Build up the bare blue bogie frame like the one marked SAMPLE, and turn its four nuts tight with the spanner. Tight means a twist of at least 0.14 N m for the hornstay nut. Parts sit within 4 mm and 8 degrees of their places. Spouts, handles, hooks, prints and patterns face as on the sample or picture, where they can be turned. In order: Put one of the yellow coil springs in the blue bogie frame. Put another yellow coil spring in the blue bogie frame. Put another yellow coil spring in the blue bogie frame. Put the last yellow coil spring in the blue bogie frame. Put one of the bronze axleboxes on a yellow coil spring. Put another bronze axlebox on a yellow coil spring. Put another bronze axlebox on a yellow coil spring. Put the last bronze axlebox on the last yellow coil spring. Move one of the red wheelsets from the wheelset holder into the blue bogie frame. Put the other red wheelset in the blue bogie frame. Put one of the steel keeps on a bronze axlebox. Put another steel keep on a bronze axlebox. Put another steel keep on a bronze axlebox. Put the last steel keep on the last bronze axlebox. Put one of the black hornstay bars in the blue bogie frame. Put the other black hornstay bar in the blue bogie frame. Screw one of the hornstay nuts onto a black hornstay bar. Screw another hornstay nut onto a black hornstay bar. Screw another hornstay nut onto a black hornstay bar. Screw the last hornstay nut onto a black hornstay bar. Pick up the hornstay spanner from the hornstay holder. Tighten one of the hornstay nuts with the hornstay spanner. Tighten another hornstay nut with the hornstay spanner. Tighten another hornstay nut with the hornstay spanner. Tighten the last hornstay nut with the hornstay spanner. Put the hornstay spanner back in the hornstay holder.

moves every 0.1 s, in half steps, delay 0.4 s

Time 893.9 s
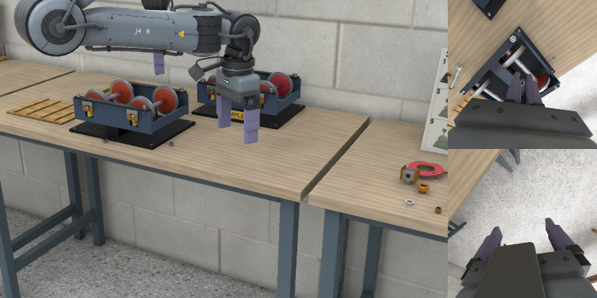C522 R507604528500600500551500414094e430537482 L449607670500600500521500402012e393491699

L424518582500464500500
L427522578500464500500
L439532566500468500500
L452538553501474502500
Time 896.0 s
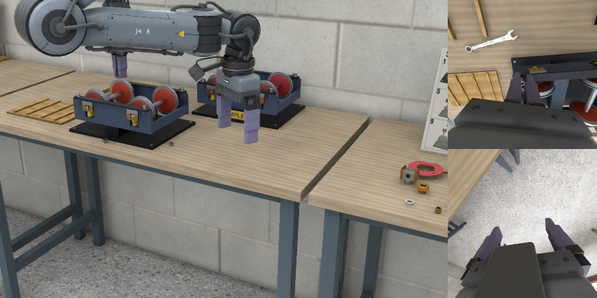C522 R507604528500600500551500414094e430537482 L416623707500600500572500430012e382487695

hold
hold
hold
hold
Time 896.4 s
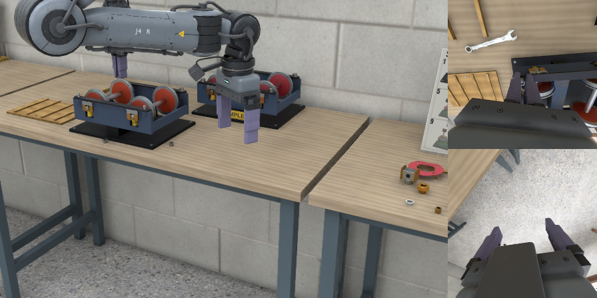C522 R507604528500600500551500414094e430537482 L416623707500600500572500430012e382487695

hold
L498498501500502500500
L496498497500514500500
L496498496500528500500
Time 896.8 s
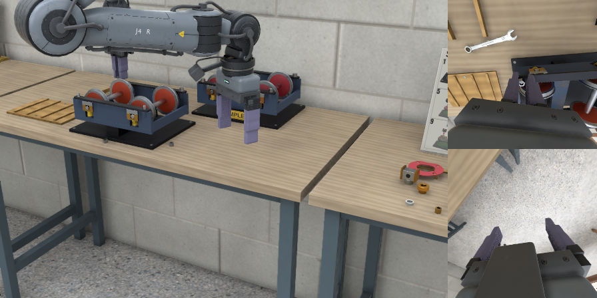C522 R507604528500600500551500414094e430537482 L416624707500600500572500430018e383487695

L496500496500534500500
L496500496500532500500
L498500496500520500500
hold
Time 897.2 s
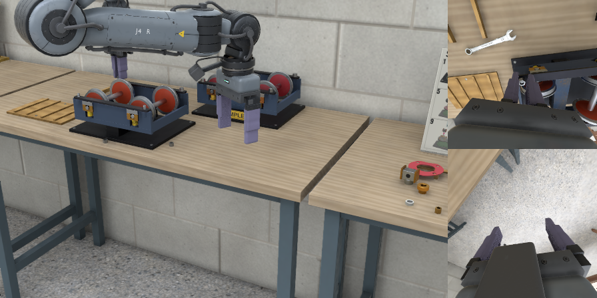C522 R507604528500600500551500414094e430537482 L415624706500600500564500423018e382487695

hold
L500500500500456500500
L500500500500412500500
L500500500500398500500
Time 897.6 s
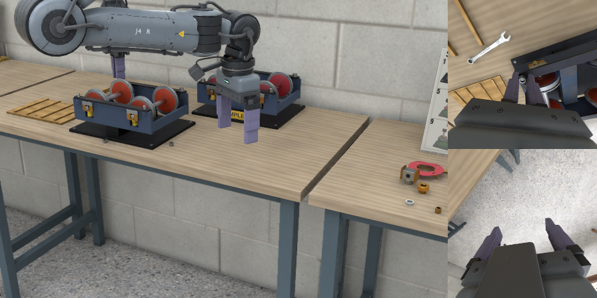C522 R507604528500600500551500414094e430537482 L415624706500600500551500414018e382487695

L501498502500398500500
L500500500500396500500
L500500500500396500500
L500500500498396501500
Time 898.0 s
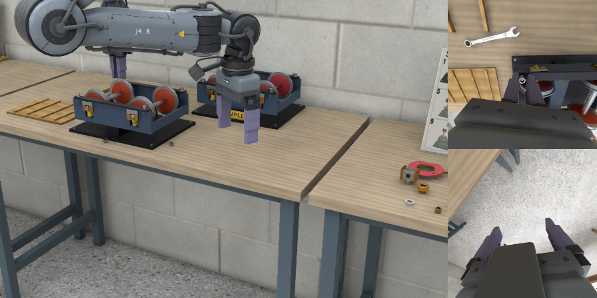C522 R507604528500600500551500414094e430537482 L415624706500600500587500451018e382487695

L500500500500396500500
L500500500500398500500
L499500498500398500500
L501500502500396500500
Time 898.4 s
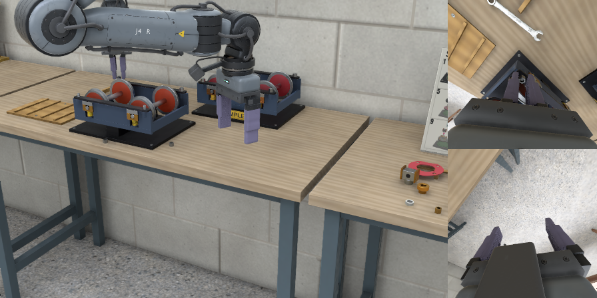C522 R507604528500600500551500414094e430537482 L415624706500600500596500527018e382487695

L500500500500396500500
L500500500500396500500
L500500500500396500491
L500500500500398500500
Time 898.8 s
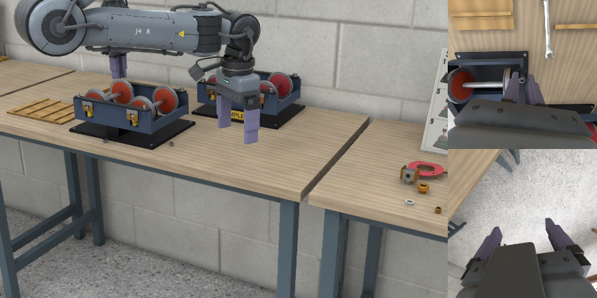C522 R507604528500600500551500414094e430537482 L415624706500600500540500592018e381487695

L500500500500404500500
L499500498498440501500
L500500500500486500500
L501500502500542500500
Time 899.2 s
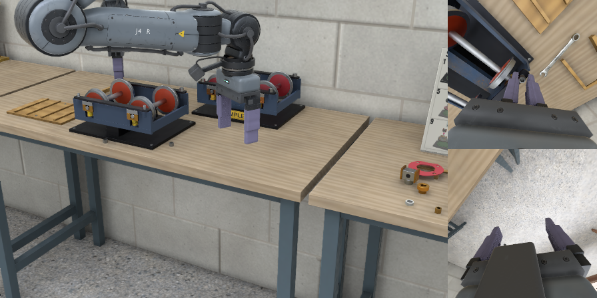C522 R507604528500600500551500414094e430537482 L415624706500600500473500596018e381487695

L500500500500586500500e505496506
L500500500500604500500
L500500500500616500500
L500500500500610500500
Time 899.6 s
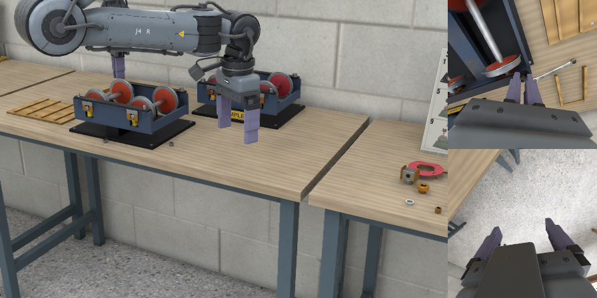C522 R507604528500600500551500414094e430537482 L415624706500600500461500592012e381487695

L501500502500608500500
L501500502500608500500
L501500502499606498500
L501500502499606498500
